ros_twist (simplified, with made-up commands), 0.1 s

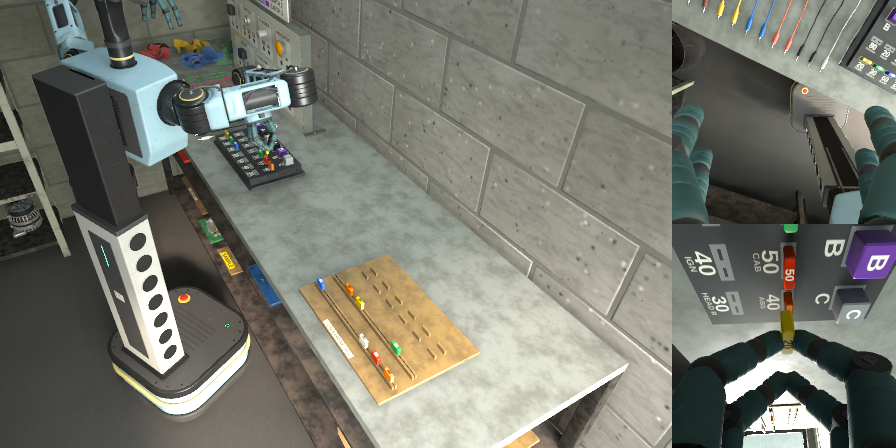R 353 -203 968, -16 -44 -88, 91 -42 4, 1, tips 18 -6 129, 19 11 130, -19 6 130, -19 -3 130. L 402 271 1261, 0 0 -100, 0 -100 0, 112, tips 19 66 131, 19 -66 131, -19 -66 131, -19 66 131. Base. Camera -718 -1222 1828, 64 44 -63, 58 -82 1

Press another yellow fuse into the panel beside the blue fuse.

right_twist: {linear: {x: 0.004, y: 0.205, z: -0.006}, angular: {x: -0.02, y: -0.02, z: 0.01}}
right_gripper: {position: 0.000}
right_thumb: {thumb_x: 0.000, thumb_y: 0.000, thumb_z: 0.000}
right_index: {index_x: 0.000, index_y: 0.000, index_z: 0.000}
right_middle: {middle_x: 0.000, middle_y: 0.000, middle_z: 0.000}
right_ring: {ring_x: 0.000, ring_y: 0.000, ring_z: 0.000}
left_twist: {linear: {x: 0.000, y: 0.003, z: -0.001}, angular: {x: 0.00, y: 0.00, z: 0.00}}
left_gripper: {position: 0.112}
left_thumb: {thumb_x: 0.000, thumb_y: 0.000, thumb_z: 0.000}
left_index: {index_x: 0.000, index_y: 0.000, index_z: 0.000}
left_middle: {middle_x: 0.000, middle_y: 0.000, middle_z: 0.000}
left_ring: {ring_x: 0.000, ring_y: 0.000, ring_z: 0.000}
cmd_vel: {linear: {x: 0.000, y: 0.000}, angular: {z: 0.00}}
